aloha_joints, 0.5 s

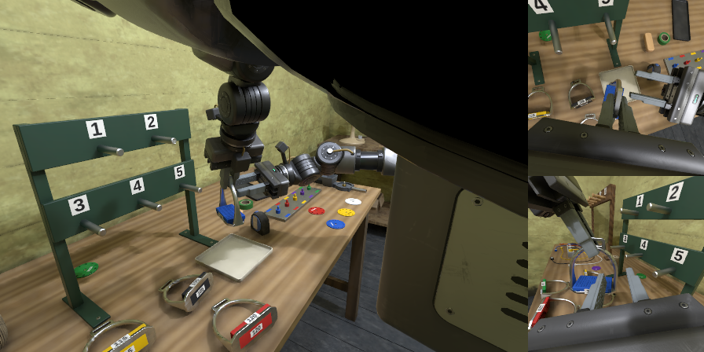R joints 38 34 -46 86 -33 25 -156, 591 -85 987, 28 96 -5, 92 -25 30, 36. L joints 106 -2 -111 100 -64 -18 -4, 558 -32 1023, 48 -13 -87, -26 -97 0, 10. Torso joints 789. Base. Camera 86 312 1229, 68 -66 -32, -70 -71 -2
[1.845, -0.029, -1.939, 1.751, -1.118, -0.320, -0.063, 0.09, 0.666, 0.601, -0.809, 1.509, -0.577, 0.430, -2.718, 0.33, 0.789, 0.000, 0.000, 0.000]

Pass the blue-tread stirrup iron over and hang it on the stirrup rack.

[1.847, -0.029, -1.937, 1.755, -1.120, -0.321, -0.059, 0.00, 0.705, 0.504, -0.844, 1.469, -0.556, 0.370, -2.729, 0.24, 0.789, 0.000, 0.000, 0.000]
